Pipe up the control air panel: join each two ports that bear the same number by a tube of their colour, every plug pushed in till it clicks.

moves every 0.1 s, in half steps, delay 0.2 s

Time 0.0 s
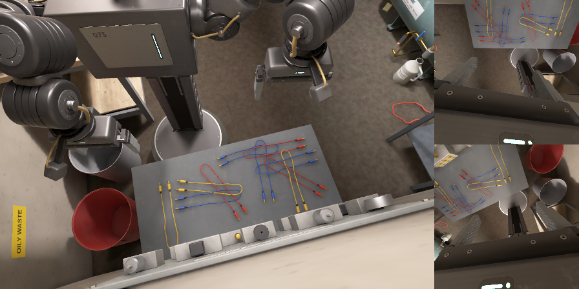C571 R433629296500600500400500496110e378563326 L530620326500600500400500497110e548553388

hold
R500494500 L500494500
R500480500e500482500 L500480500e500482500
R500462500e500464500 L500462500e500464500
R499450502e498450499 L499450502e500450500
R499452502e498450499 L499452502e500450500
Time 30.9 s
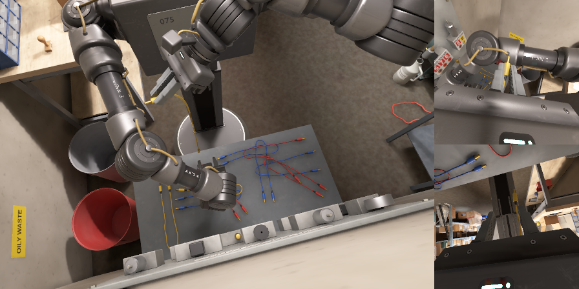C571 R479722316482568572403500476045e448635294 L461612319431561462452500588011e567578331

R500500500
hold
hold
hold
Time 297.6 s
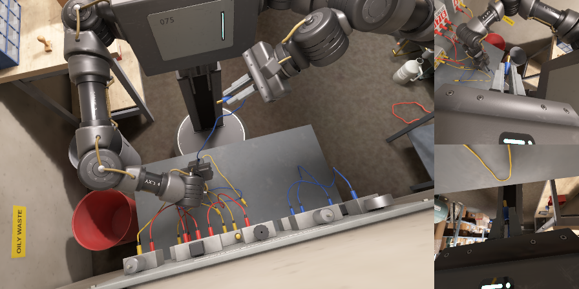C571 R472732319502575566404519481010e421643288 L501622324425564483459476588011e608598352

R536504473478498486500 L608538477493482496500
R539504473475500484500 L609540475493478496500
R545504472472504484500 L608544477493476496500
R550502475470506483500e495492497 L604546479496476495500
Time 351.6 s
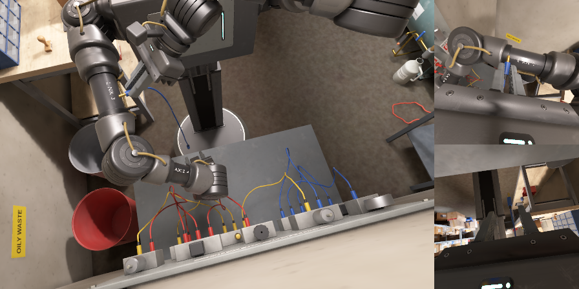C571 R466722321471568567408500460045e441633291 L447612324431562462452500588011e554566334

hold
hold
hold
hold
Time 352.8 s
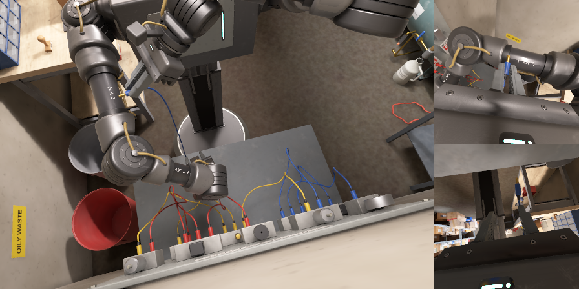C571 R467722321471568567408500460045e442633291 L447612324431562462452500588011e554566334

hold
hold
hold
hold
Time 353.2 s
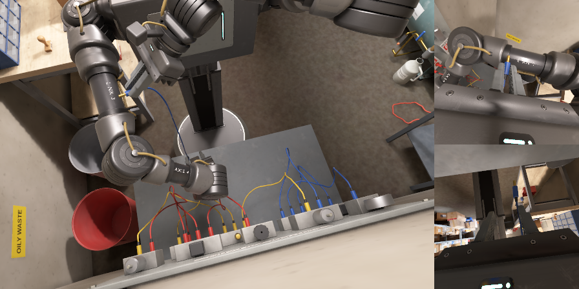C571 R466722321471568567408500460045e441633291 L447612324431562462452500588011e554566334

hold
hold
hold
hold
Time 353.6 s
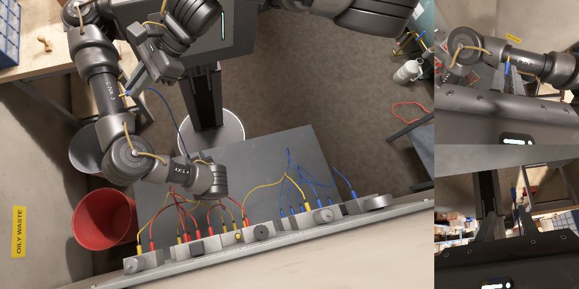C571 R466722321471568567408500460045e441633291 L447612324431562462452500588011e554566334

hold
hold
hold
hold
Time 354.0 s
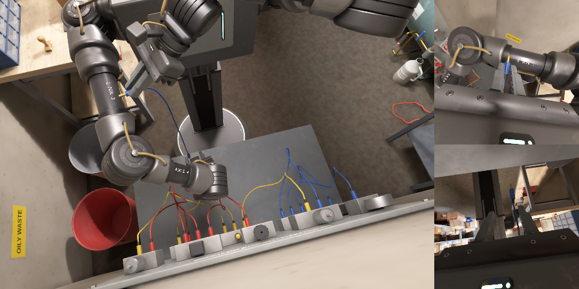C571 R466722321471568567408500460045e441633291 L447612324431562462452500588011e554566334

hold
hold
hold
hold
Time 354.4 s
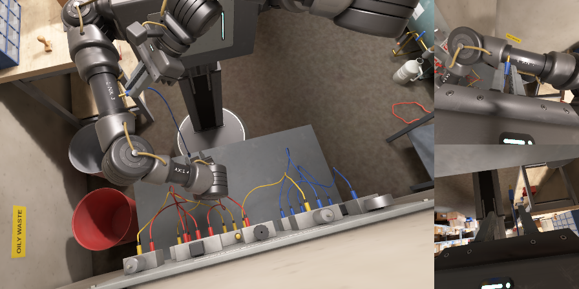C571 R466722321471568567408500460045e441633291 L447612324431562462452500588011e554566334

hold
hold
hold
hold
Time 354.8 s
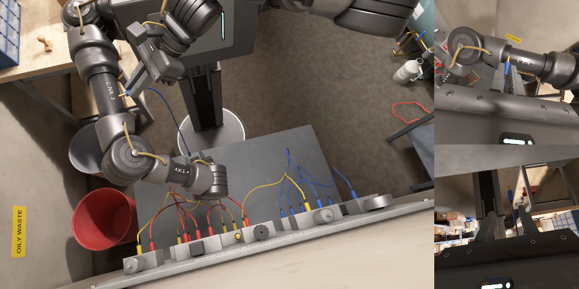C571 R467722321471568567408500460045e441633291 L447612324431562462452500588011e554566334

hold
hold
hold
hold
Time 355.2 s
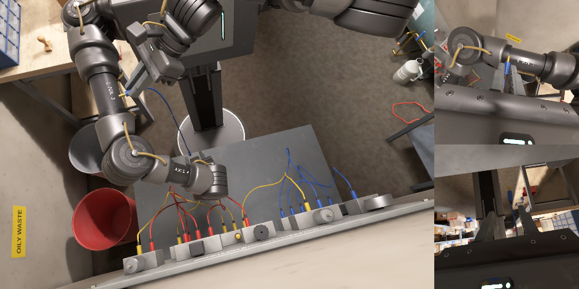C571 R466722321471568567408500460045e441633291 L447612324431562462452500588011e554566334

hold
hold
hold
hold
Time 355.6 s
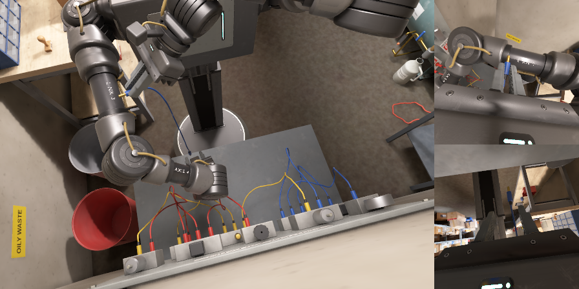C571 R466722321471568567408500460045e441633291 L447612324431562462452500588011e554566334

hold
hold
R487520508498500499500
R477542516494500498500
R473554528494500498500
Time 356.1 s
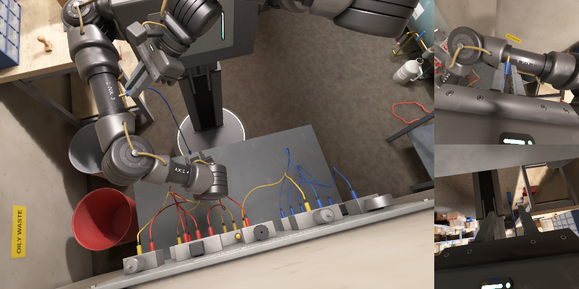C571 R466722321471568567408500460045e441633291 L447612324431562462452500588011e554566334

R476548530495500497500
R481538529
R488528523
R496516514
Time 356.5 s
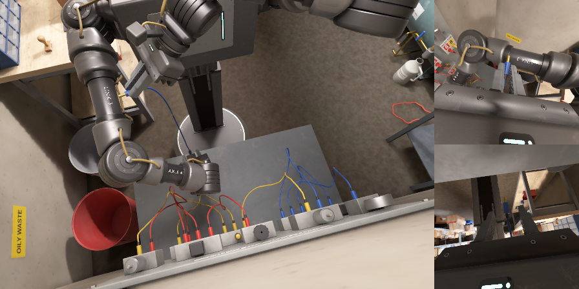C571 R462731325471571565409500460045e436639290 L447612324431562462452500588011e554566334

hold
hold
R500500500500500500460
R500498500500500500460
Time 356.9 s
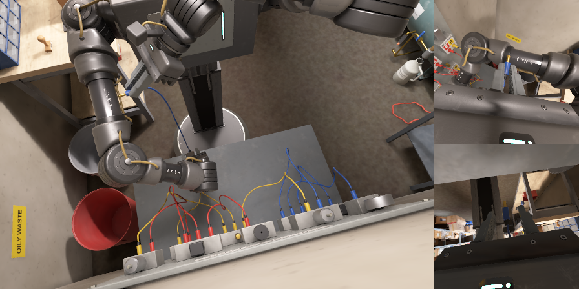C571 R461735328472571564408500460045e434643291 L447612324431562462452500588011e554566334

R499498502500500500460
R500498500500500500469
R500500500
hold
